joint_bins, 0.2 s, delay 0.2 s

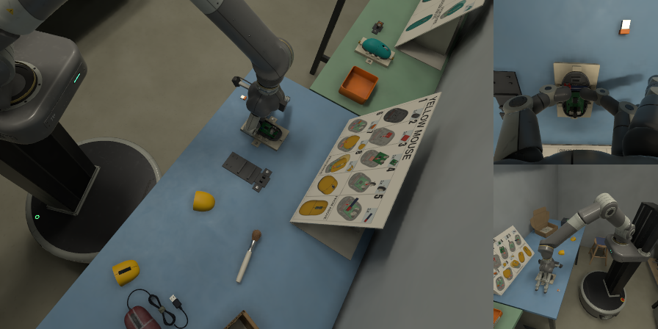R joints -31 50 -19 87 7 54 -81, 648 196 32, 0 1 -100, 33 94 1, 13, tips 0 -20 157, 30 124 157, 0 17 160, -30 123 158. Torso joints 747. Camera 660 -359 861, -2 44 -90, 97 22 9

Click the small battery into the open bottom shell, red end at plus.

128 129 128 128 128 128 128 22 128 128 128 128 128 128 128 128 128 128 128 128 128
